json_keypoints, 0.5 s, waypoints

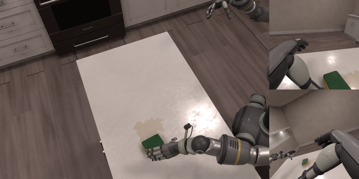R 467 -26 365, -35 88 -33, 86 44 26, 81, tips 13 -10 103, 18 89 104, 3 90 105, -11 90 102, -24 88 86. L 513 622 145, 61 -32 -72, -59 -80 -14, 81, tips 12 31 89, 18 -110 89, 4 -111 91, -11 -111 88, -25 -104 72. Camera 228 1179 1361, 34 -51 -79, -89 -43 -10
{"right": {"points": [509.1, -131.5, 404.3, 423.7, -48.5, 351.9, 510.1, -4.1, 377.9], "thumb": [12.5, -10.4, 103.3], "index": [17.7, 89.0, 104.3], "middle": [3.3, 89.6, 105.3], "ring": [-10.5, 89.9, 102.2], "little": [-23.7, 87.8, 85.8]}, "left": {"points": [440.1, 660.9, 231.9, 483.7, 582.0, 138.1, 542.9, 662.1, 152.2], "thumb": [12.2, 30.8, 88.8], "index": [17.9, -110.1, 89.5], "middle": [3.5, -110.6, 91.1], "ring": [-10.8, -110.9, 88.0], "little": [-25.5, -103.8, 71.5]}}

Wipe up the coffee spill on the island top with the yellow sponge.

{"done": true}
